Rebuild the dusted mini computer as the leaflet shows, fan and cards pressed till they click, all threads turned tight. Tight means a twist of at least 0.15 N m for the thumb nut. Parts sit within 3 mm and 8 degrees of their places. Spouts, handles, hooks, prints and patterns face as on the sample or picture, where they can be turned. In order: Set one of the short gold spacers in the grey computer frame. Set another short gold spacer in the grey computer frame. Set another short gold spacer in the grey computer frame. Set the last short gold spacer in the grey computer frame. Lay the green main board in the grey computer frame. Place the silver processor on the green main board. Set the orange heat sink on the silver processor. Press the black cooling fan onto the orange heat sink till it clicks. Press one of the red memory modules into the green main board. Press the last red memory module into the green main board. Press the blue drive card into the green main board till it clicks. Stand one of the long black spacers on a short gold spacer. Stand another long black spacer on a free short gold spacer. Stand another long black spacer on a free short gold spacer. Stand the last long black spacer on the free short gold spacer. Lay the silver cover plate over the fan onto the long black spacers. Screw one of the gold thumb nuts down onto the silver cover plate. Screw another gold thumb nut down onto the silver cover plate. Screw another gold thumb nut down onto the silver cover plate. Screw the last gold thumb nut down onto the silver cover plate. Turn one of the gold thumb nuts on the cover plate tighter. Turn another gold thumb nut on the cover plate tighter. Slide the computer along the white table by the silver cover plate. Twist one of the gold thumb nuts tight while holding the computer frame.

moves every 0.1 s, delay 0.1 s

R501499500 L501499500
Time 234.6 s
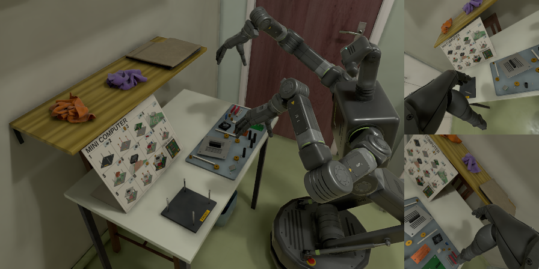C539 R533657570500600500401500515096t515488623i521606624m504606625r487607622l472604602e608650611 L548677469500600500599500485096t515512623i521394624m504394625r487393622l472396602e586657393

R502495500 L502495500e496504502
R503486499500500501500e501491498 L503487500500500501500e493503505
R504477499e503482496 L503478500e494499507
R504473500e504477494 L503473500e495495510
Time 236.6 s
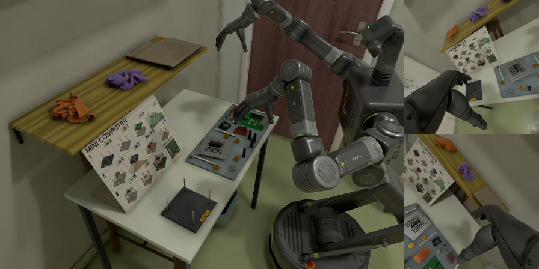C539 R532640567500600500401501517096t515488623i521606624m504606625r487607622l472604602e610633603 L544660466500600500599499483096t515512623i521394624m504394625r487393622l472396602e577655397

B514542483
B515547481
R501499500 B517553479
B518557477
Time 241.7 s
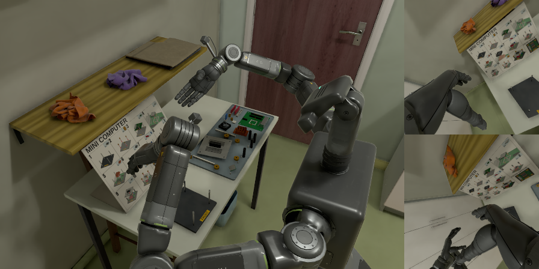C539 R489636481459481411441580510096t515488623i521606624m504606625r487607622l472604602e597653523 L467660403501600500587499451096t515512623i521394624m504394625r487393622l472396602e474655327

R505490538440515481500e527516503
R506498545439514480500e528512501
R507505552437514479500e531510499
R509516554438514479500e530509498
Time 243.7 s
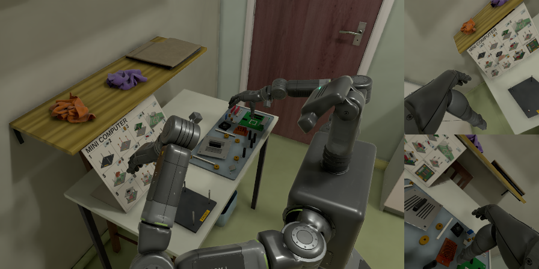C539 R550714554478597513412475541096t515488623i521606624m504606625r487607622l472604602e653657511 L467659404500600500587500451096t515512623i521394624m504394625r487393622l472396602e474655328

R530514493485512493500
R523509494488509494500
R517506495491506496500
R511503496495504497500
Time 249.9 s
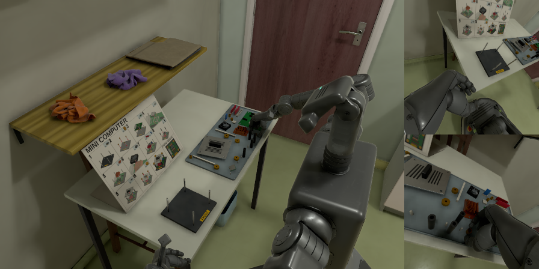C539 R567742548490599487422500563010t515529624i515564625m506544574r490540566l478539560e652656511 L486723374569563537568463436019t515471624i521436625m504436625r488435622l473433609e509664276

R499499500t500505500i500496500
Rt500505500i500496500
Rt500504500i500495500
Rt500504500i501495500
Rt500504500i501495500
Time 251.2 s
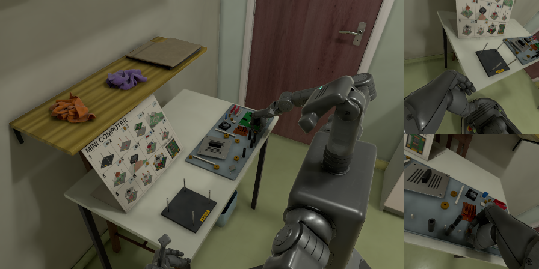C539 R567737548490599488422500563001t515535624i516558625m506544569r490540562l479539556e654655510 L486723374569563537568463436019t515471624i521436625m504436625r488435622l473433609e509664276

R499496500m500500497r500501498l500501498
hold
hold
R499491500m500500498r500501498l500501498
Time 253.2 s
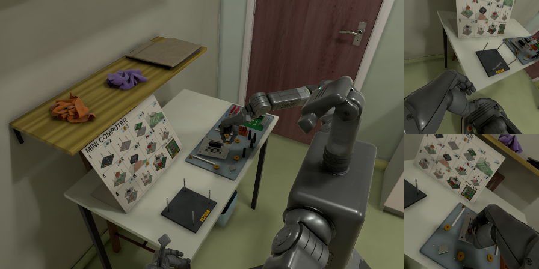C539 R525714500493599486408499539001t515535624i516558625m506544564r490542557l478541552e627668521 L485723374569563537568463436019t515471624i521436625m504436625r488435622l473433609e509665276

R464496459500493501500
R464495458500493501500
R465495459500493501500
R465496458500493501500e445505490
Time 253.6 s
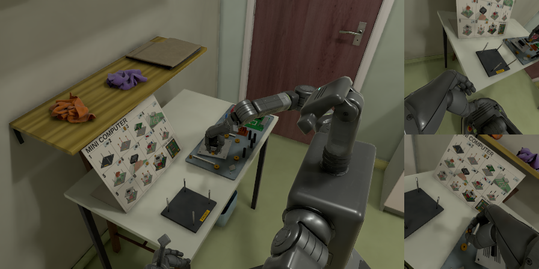C539 R510712482494599486404498529001t515535624i516558625m506544564r490542557l478541552e604675522 L485723374569563537568463436019t515471624i521436625m504436625r488435622l473433609e509665276

R465496459500494500500
R465496459500494500500
R466497460501493501500
R467498460501493501500
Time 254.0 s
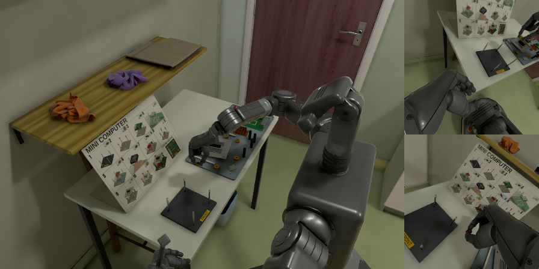C539 R494711464495599486402498520001t515535624i516558625m506544564r490542557l478541552e581677517 L485723374569563537568463436019t515471624i521436625m504436625r488435622l473433609e509665276

R467498461500494501500
R468499462500494501500e460500474
R469502464500494501500e464498474
R472505467500495501500
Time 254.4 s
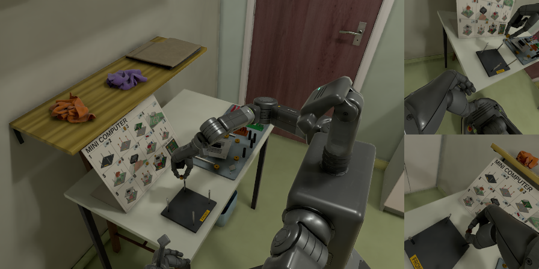C539 R479711447496599486401498510001t515535624i516558625m506544564r490542557l478541552e561678506 L485723374569562537568463436019t515471624i521436625m504436625r488435622l473433609e509665276

R476507471500495501500
R484511480
R492514490500498501500
R498512497
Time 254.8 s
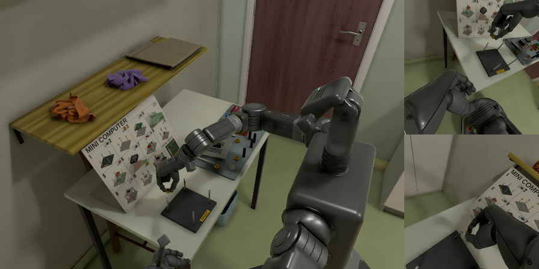C539 R469714434497599486400497503001t515535624i516558625m506544564r490542557l478541552e551679496 L485723374569562537568463436019t515471624i521436625m504436625r488435622l473433609e509665276

R501508500
R502503500
hold
R501499500
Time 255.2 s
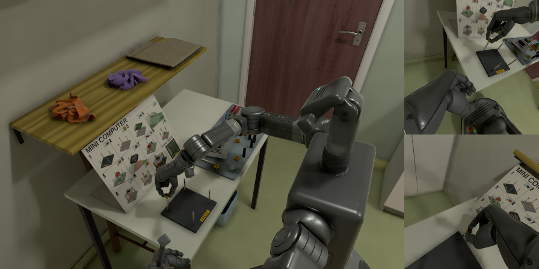C539 R468719433496599486400497502001t515535624i516558625m506544564r490542557l478541552e550682495 L485723374569562537568463436019t515471624i521436625m504436625r488435622l473433609e509665276

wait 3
R502498501
R503498501
hold
hold
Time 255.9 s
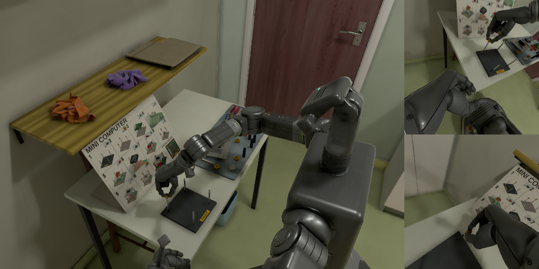C539 R468718433496599486400497502001t515535624i516558625m506544564r490542557l478541552e551682496 L485723374569562537568463436019t515471624i521436625m504436625r488435622l473433609e509665276

hold
R501502500499501500500
R501505499
R501506499
R502505500
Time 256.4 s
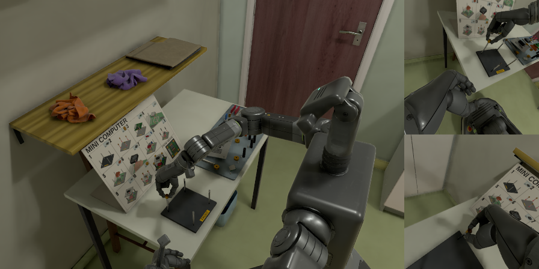C539 R468720433496599485400497503001t515535624i516558625m506544564r490542557l478541552e551683495 L485723374569562537568463436019t515471624i521436625m504436625r488435622l473433609e509665276

R502503500
hold
hold
R501506500
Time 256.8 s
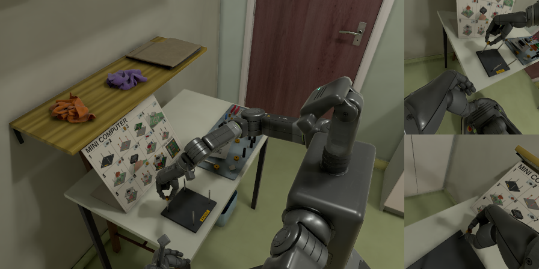C539 R468722433496599485400497503001t515535624i516558625m506544564r490542557l478541552e551684495 L485723374569562537568463436019t515471624i521436625m504436625r488435622l473433609e509665276

R501515500
R501523501500499500500
R501527501e503511498
R501527500e503510497
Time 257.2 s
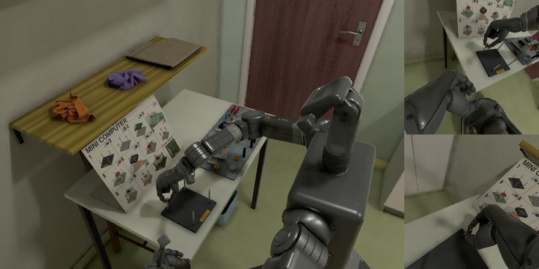C539 R468729433497599485400497502001t515535624i516558625m506544564r490542557l478541552e552688495 L485723374569562537568463436019t515471624i521436625m504436625r488435622l473433609e509665276

R501524500
R501518500
R501513500t502505499i501495499r500501500
R501505500t500502500i500498500r500501500
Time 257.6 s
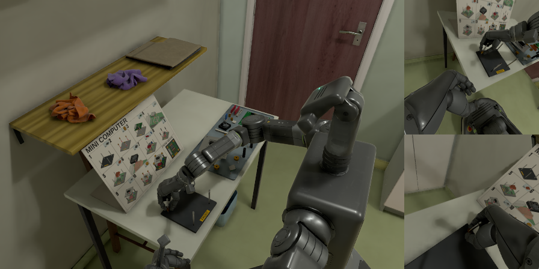C539 R468738433497599485400497502001t515535624i516558625m506544564r490542557l478541552e553691493 L485723374569562537568463436019t515471624i521436625m504436625r488435622l473433609e509665276

R501501500t500499500i500501500r500499500
Rt500499500r500499500
Rt500498499i500502499
Rt500497500i500502500
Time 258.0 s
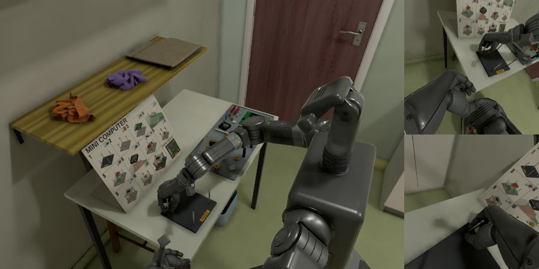C539 R468740433497599485400497502003t515534624i516559626m506544564r490541557l478541552e554692493 L485723374569562537568463436019t515471624i521436625m504436625r488435622l473433609e509665276

Rt500496500i499504500
hold
Rt500497500
hold
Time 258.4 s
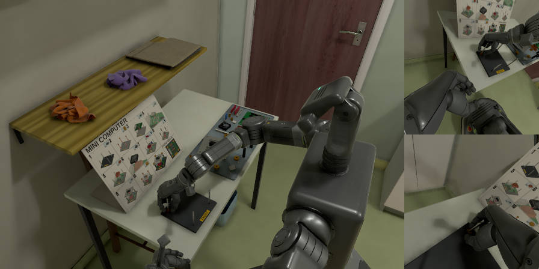C539 R468740433497599485400497502008t515530624i515563626m506544564r490541557l478541552e554692493 L485723374569562537568463436019t515471624i521436625m504436625r488435622l473433609e509665276

Rt500498500
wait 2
R501490501
R501480501t500501500
R501469500m500499503r500500502l500499501
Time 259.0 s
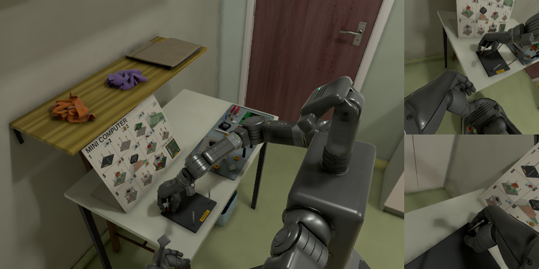C539 R468739433497599485400497502010t515529624i515564626m506544564r490541557l478541552e553692493 L485723374569562537568463436019t515471624i521436625m504436625r488435622l473433609e509665276

R502464501m500498504l501497503
R503464506m500500507r500499506l501498505e497480507
R506469513500501500500l500500504e502482511
R512475525500503500500m500501504r500500503l500500503e512486518
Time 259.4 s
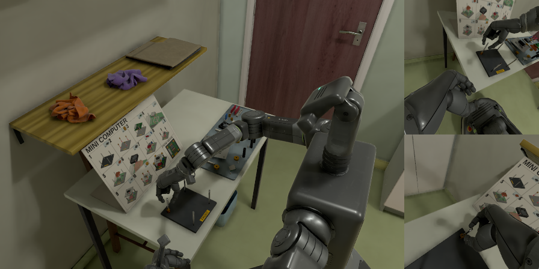C539 R469725434496599485400497502008t515530624i515564626m507542569r491541560l479539555e552685496 L485723374569562537568463436019t515471624i521436625m504436625r488435622l473433609e509665276

R518481537500505500500t500499501i500501500m500500502r500500502e522490524
R521487545500505500500m500500502r500500502l500500502e530493527
R523492549499506499500t500499500m500500502e534495527
R523496550499506499500r499500502e536496525
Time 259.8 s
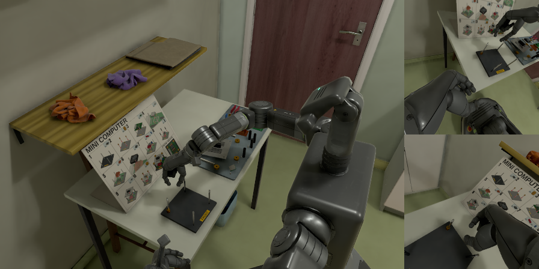C539 R476716451495599486401497510010t515529625i515565626m507543573r491540565l478539558e565680508 L485723374569562537568463436019t515471624i521436625m504436625r488435622l473433609e509665276

R523498549500506499500l501500501e537496522
R523499549500506500500r500500501e538496519
R523501549500506500500e539496517
R523503550500505499500e538497514
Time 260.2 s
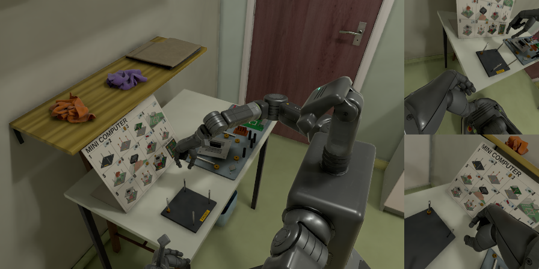C539 R484716469495599485402497518010t515529624i515565626m507543574r490540566l479539559e577679515 L485723374569562537568463436019t515471624i521436625m504436625r488435622l473433609e509665276

R523502549500505500500e538495512
R523503550500506500500e538494510
R523504549500506500500e536494508
R522504549499506499500e534493506
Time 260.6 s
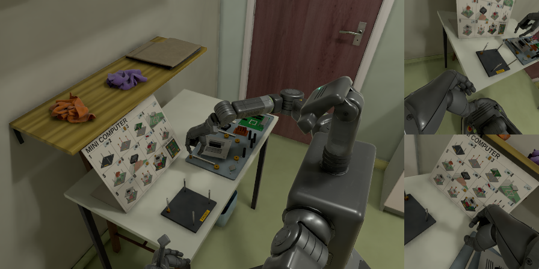C539 R495718493494599486404498527011t515529624i515565626m507543574r490540566l479539559e598676521 L485723374569562537568463436019t515471624i521436625m504436625r488435622l473433609e509665276

R523504550500506499500
R522503549500506500500
R523504549500506500500
R523503550500506500500
